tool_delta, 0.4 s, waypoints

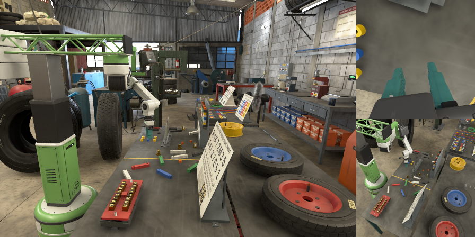R -204 506 1437, 0 100 0, 42 0 -91, 38. Base. Camera 588, 0 25 97, 100 -1 0

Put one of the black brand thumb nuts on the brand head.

R539357507500500487500 B500500500
